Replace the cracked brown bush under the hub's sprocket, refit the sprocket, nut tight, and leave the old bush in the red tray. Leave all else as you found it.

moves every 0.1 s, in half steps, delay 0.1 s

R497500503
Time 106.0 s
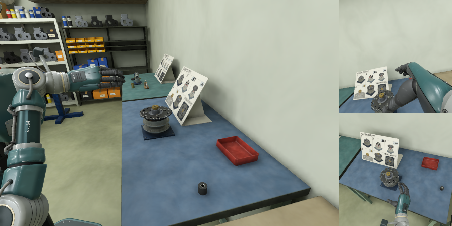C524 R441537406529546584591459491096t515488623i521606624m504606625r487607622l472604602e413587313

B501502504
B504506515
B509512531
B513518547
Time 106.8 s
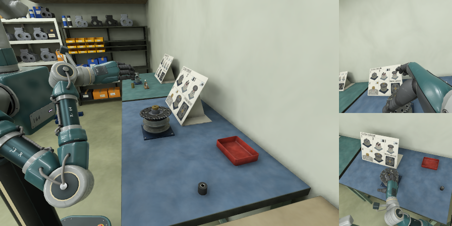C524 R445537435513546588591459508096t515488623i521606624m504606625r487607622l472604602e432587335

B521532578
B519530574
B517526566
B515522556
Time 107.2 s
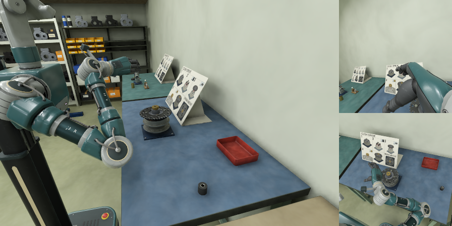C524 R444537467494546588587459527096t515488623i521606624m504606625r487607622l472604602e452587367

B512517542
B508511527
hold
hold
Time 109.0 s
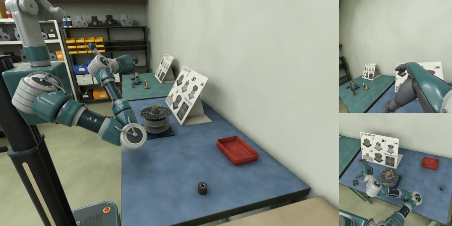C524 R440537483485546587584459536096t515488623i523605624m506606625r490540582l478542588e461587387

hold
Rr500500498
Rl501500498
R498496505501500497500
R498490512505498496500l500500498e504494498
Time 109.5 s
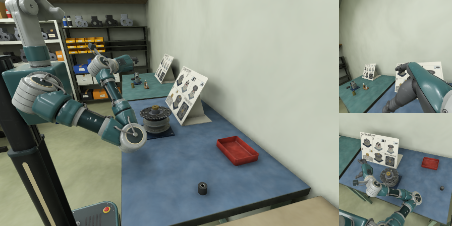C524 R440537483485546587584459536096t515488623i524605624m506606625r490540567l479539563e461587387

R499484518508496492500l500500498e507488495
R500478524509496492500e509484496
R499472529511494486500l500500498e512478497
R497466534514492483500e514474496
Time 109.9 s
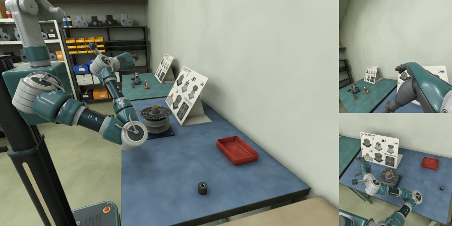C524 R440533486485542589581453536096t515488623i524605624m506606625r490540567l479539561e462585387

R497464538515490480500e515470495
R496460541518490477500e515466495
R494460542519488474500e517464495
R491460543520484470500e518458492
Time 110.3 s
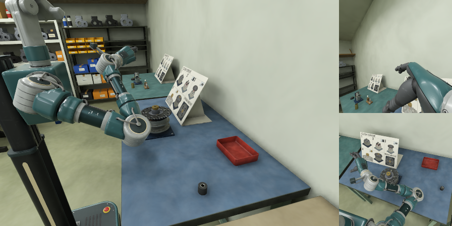C524 R440525494484534593570438535096t515488623i524605624m506606625r490540567l478539559e465578387

R486464543518482466500e520452491
R483470542516480462500e518450492
R480478539515478459500e518448490
R479488537513474455500e515446489
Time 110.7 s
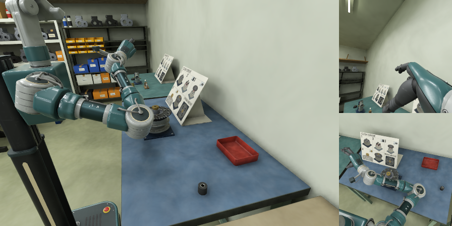C524 R438519502480528594549420534096t515488623i524605624m506606625r490540567l478539559e469569386

R477502532510472452500e514442487
R479516527504470450500
R483530521497468449500
R489542514492468447500
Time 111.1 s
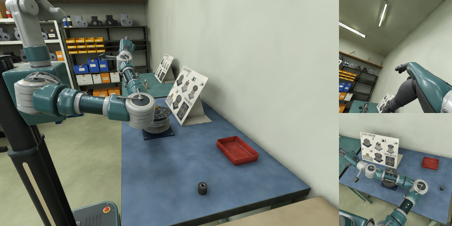C524 R434520508471531591513407535096t515488623i524605624m506606625r490540567l478539559e472557384

R497556503488468447500
R507568491481468447500e504434483
R522578480476468449500e500440485
R535584470468470451500e498442486
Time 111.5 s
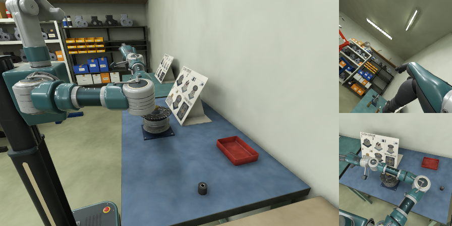C524 R434533507467550580471414542096t515488623i524605624m506606625r490540567l478539559e473544382

R547582458465472454500
R555580446461474456500
R565574434458476459500
R570564426456480465500
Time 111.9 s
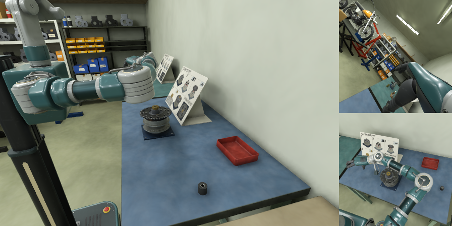C524 R445550497473576559439439550096t515488623i524605624m506606625r490540567l478539559e473533378

R574554420456484469500
R572542416458488473500
R570532415458492475500
R563522418461494480500
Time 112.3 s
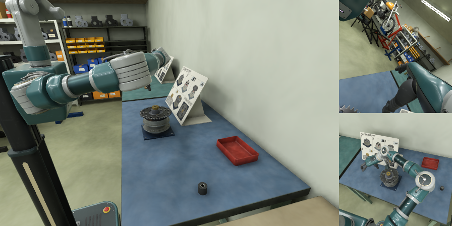C524 R461561480486594532423469556096t515488623i524605624m506606625r490540567l478539559e471523375

R555514426464496483500
R547508434468496488500
R539502444474498490500
R528500455479498492500
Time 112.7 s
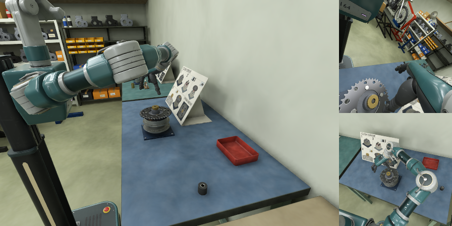C524 R473565464496599509419491559096t515488623i524605624m506606625r490540567l478539559e468516372

R519498468484500494500
R509498481489500496500
R503498492
hold
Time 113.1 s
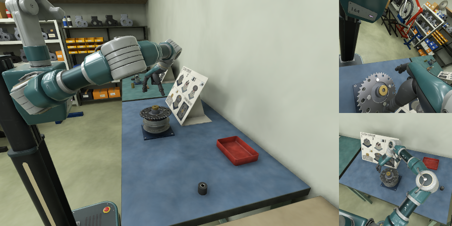C524 R477564457500600500419500559096t515488623i524605624m506606625r490540567l478539559e467514372

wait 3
R494498502
R493498503
hold
hold
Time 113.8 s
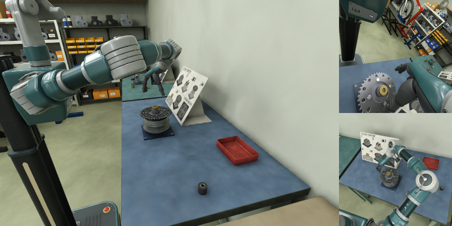C524 R477564457500600500419500559096t515488623i524605624m506606625r490540567l478539559e467513372

hold
R496510502t500505501i500492501m500495500
R497518503t500510501i500486501m500489500
R499524503t500511501i500486501m500488500
R499522503t500513500i500489500m500488500
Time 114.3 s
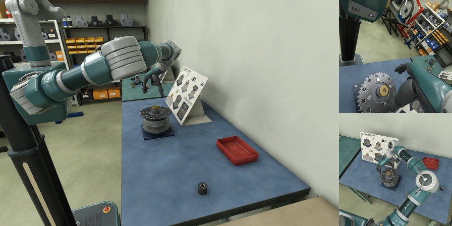C524 R477566457500600500419500559092t515493624i524597626m506602625r490540567l478539559e468514372

R498524501t500512500i500489500m500488500
R499524503t500513500i500489500m500488500
R499524503t500512500i500495500m500488500
R499522503t500505500i500495500m500495500
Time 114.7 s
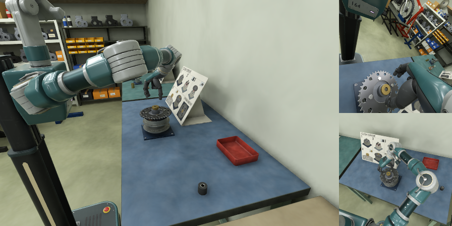C524 R477571457500600500419500559062t515508624i524583626m506586625r490540567l478539559e468516372

R499522503t500503500m500495500
R499522503t500501500i500498500m500499500
R499522503t500512499i499494499m500493499r500501498l501501499
R499522503t500501500i500499500m500499500r500500499l501500500
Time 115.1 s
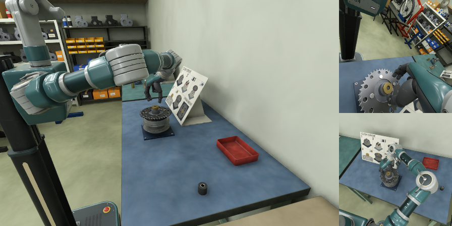C524 R478575458500600500419500559050t515514624i524578626m506579625r490540567l478539559e469518372

R498526501t500509499i500495499m500495499r500500498l501500499
R496528502t500496500i500503500m500502500r500500501l500500501
R496526502i500502500
R498520501t500500501i500498501m500498501l500500501
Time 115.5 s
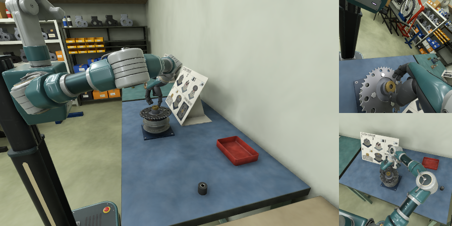C524 R478581458500600500419500559039t515521624i524574625m506575625r490540565l479539559e470521372

R498514501t500508500i500491500m500491500
R498508501t500512500i500488500m500488500
R496504502t500512500i500488500m500488500
Rt500505499i500499499m500500499r500500499l500500499
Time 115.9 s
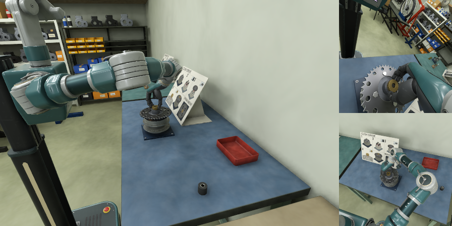C524 R478584458500600500419500559032t515522624i524569625m506569625r490540566l479539560e470522372

Rt501516495i499495497m500497497r500500497l500500498
Rt503528490i498491496m500493495l501500497
Rt503529490i498489497m500491496r500500497
R494498502500494500500t503529490i498486496m500489496r500500497l501501497
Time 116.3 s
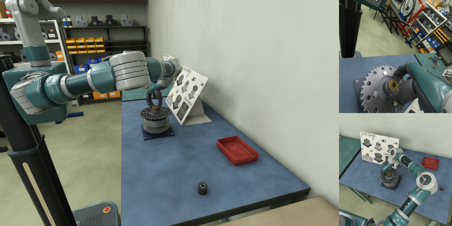C524 R478584458500600500419500559028t515524624i524568625m506567624r490540564l478539558e470522372

R494498502500484500500t503528491r500500497
R495500504500470500500r500500497l500500498
R493500503500454500500r500500497l500500498
R494500502500442500500
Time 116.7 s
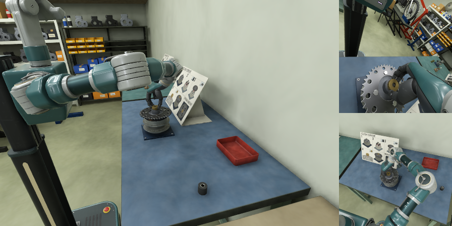C524 R478584458500600500414500551028t516525624i523568625m506567624r490540561l479540555e471523375

R494500502498434501500r500501497l500501498
R494500502498422501500
R494500502500404500500
R494500502500392500500r500501499l500501499
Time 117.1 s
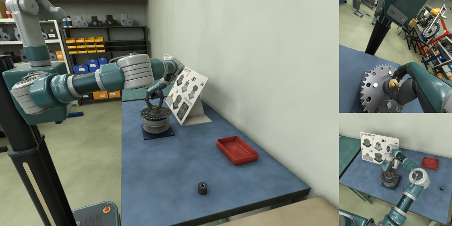C524 R478584458500600500400500510027t516525624i524568625m506566624r490541558l478540553e472525386

R494500502499386498500
R494500502497384499500e483476575
R495500504497384499500t500528490m500490497r500501499l500501499e473448568
R495500504497386499500e472442551
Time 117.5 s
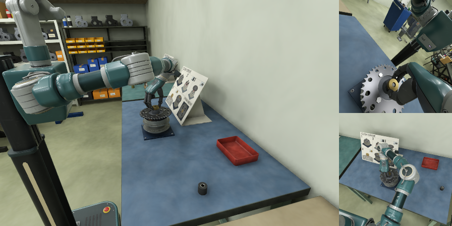C524 R478584458500600501421501439027t517525624i524568625m506566624r490542557l478541552e470525401

R495500504499384498500e473442534
R494500502499384498500e479450516
R495500504499384498500
R497500503497384499500
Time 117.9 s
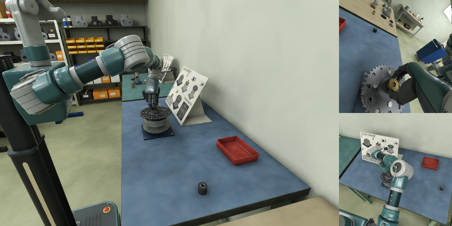C524 R478584458500600501487501401027t517526624i524569625m506567625r490542556l478542551e465513408

R497500503500384500500t499526491i498484496m500488496r499501500e495470469
R497500503500386500500
R495498504500386500500
R495500504499384498500
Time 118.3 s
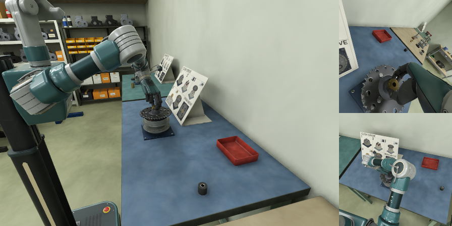C524 R478584457500600500560500420027t515526624i524569625m506568625r490543556l478542551e464507401

R496500506501384497500e509502411
R495498504502384499500
R495498504500386500500
R495498504500386500500
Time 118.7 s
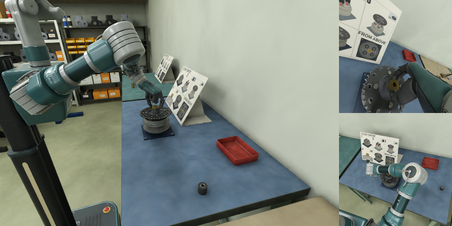C524 R478584457500600500599500486027t513527623i524569625m506569625r489543556l478542551e465506385

R495498504500386500500t505526492m499486495e493526389
R497498503502392499500
R497498503502400499500
R495500504502410499500t505522493i498489497m500490496
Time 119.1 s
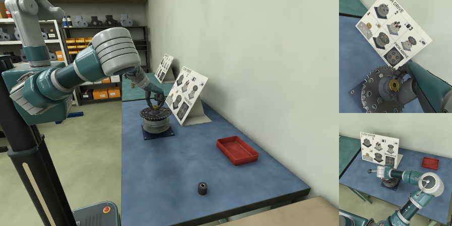C524 R478584458500600499575501566027t513525624i524567625m505567625r489543556l478542551e464512361

R495500504502418499500t501509498i500496499m501497499
R495498504502430499500t499500500i500501500m500501500
R495498504502454499500t499500500i500502500m500502500
Rt500500499i500503500m500503500
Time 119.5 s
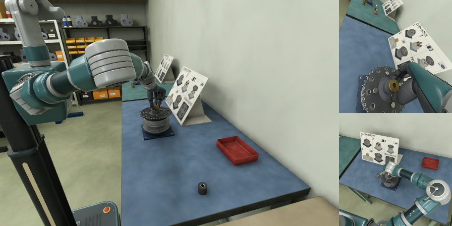C524 R478584458500600500532500595030t513522624i524568625m505568625r489543556l478542551e464516355

Rt500500499i500504500m500503500e498500496
Rt500497499i500505500m500505500r500500501l500499501
Rt501495500i500505500m501506500r500498503l501498503
Rt502495500i500504500r500499503l501498506
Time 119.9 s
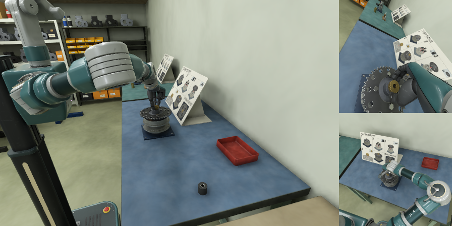C524 R478584458500600501528499596036t513520624i524572625m505571625r490543556l478542551e463516355

Rt502498500r500498506l501499503
R498500501t502500500r500499504l501498503
R499500498l501498503
Rr500500502
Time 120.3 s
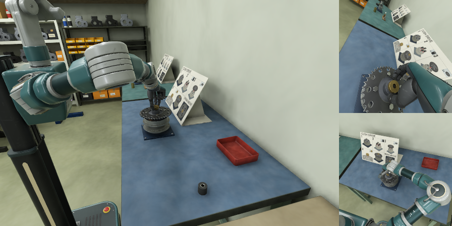C524 R478584458500600501528499596044t514517624i524576625m506576625r490541562l478540556e463516355

R497500499r500500502l500500502
Rr500500502
Rr500500502l500501501
hold
R498500501498512501500
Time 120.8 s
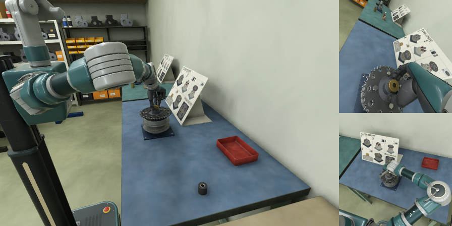C524 R478584458500600501528499596044t515517624i524576625m506576625r490540565l478539559e463516354

R496500502498536501500
R494500502498562501500
R494500502500580500500e505482531
R497498503502592499500
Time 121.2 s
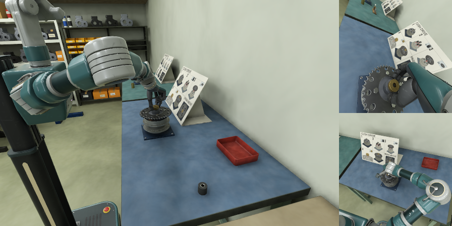C524 R478584457499600499548501588044t515517624i524576625m506576625r490541566l479539559e463513357

R499498503502604499500
R497500503500612500500
R497500503498616501500e508472614
R496500502498618501500
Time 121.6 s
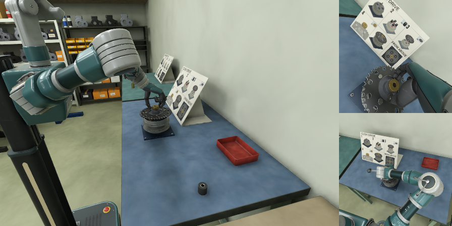C524 R478584458499600501593500537044t515517624i524576625m506576625r490541566l479539559e465509369

R496500502498620501500
R496500500498620501500
R496502502498618501500e498512595
R496500500498618501500
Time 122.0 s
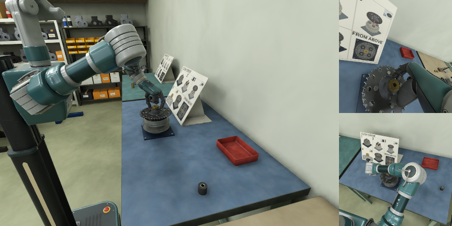C524 R478584458500600501591500458044t515517624i524576625m506576625r490541566l479539559e466507391

R496502500499618503500
R496500500499618503500e496520556
R498500501499618503500
R496498502500618500500
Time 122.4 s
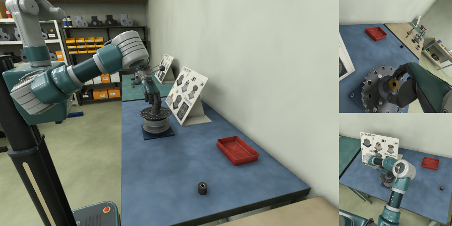C524 R478584457500600500532500405044t515517624i524576625m506576625r490541566l479539559e465511404

R497502499501618502500
R497500499501616502500e511526495
R500500500500616500500
R498498501500618500500
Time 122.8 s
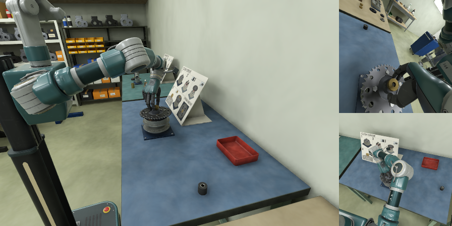C524 R478584458500600500453500412044t515517624i524576625m506576625r490541566l479539559e466516407

R497500499500618500500
R497500499503618501500e513502429
R497500499502616499500
R497498499502618499500
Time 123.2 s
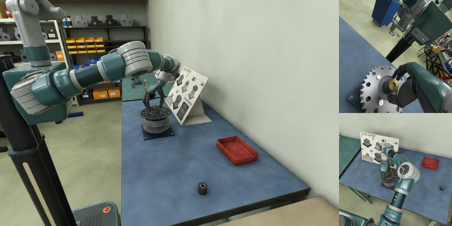C524 R478584458500600500401500483044t515517624i524576625m506576625r490541566l479539559e469517393

R498498501502618499500
R498498501502618499500t500502500i500498500m500498500e485470400
R498498501502616499500t500507500i500493500m500493500
R496498500504614498500t500511500i500489500m500489500
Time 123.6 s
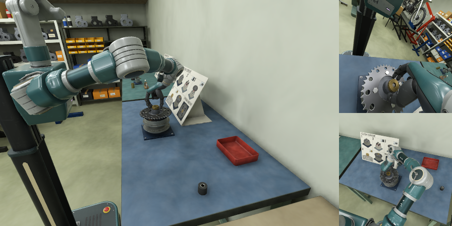C524 R478584458500600499414501552044t515517624i524575625m506576625r490541566l479539559e468514378

R496498500504600498500t500502500i499500500m500499500
R496498500504578498500t500507499i499499499m500499499r500500499l500500499e473462457
R496498502502524499500t503512498i499496499m500497498r500500497l501500497
R496500502502468499500t502516497i500493499m500494498
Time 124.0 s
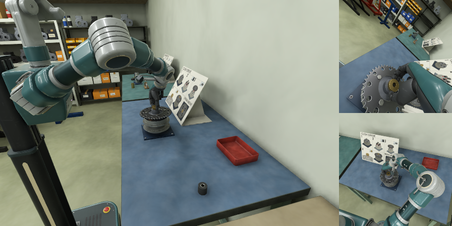C524 R478584457499600500467500594033t514522624i523571625m506571625r490541566l478539559e462504366

R497500503499422498500m500494498r500500497
R495500504499396498500t500516496i499492498m500492498r500500497l501501498
R495500504499382498500l501500498
R494500502500380500500r500500497l500500498
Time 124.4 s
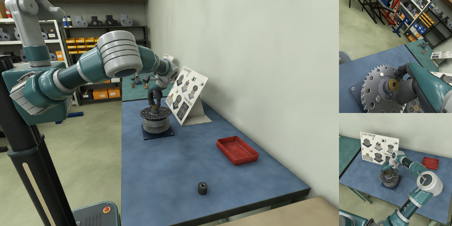C524 R478584457500600500433500574029t516525624i524569625m506569624r490540562l479539556e467513370

R494500502499380498500r500501497l500500498
R494502502497380499500l500500498e502512610
R494502502497380499500t499516496i500493499r500501497l500501498
R494500502497380499500
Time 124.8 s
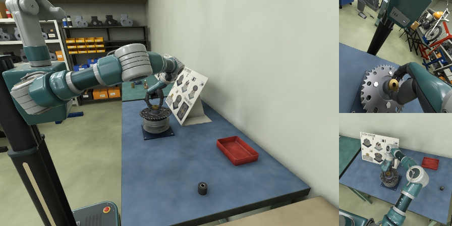C524 R478584457500600501400500502029t516525624i523568625m506568624r490541559l479540553e470519389

R494500502499380498500e487496580
R494502502497380499500m500494498r500501499l500501499
R494500502497380499500
R494502502497378499500
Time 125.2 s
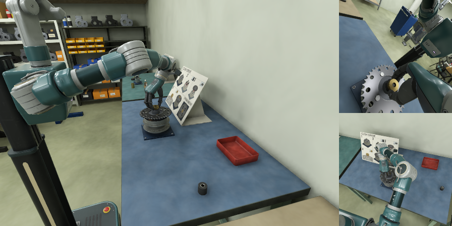C524 R478583458500600501429500429029t516525624i524568625m507568624r490542557l478541552e468517404

R494502502499378498500
R494500502499380498500e489468496
R494500502499380498500
R494500502499380498500
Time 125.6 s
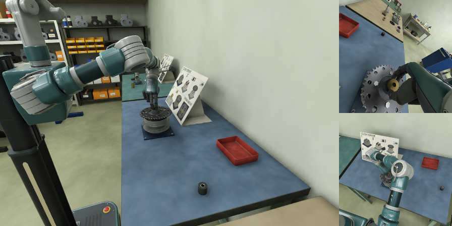C524 R478583458500600500503500400029t516525624i524568625m507569624r490542556l478541551e466513406

R496500502499380498500
R496500502499380498500t498516496r500501499l500501500
R496500502499378498500
R496500502499378498500
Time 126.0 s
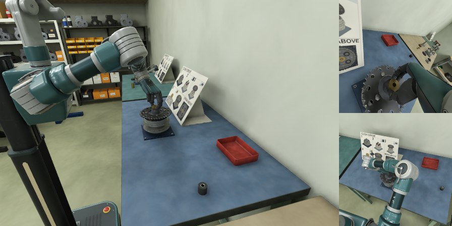C524 R478583458500600500574500433029t515525624i524569625m507569625r490542556l478541551e465508397

R496500502499380498500
R496500502499380498500
R496500502500380500500
R496500502500382500500
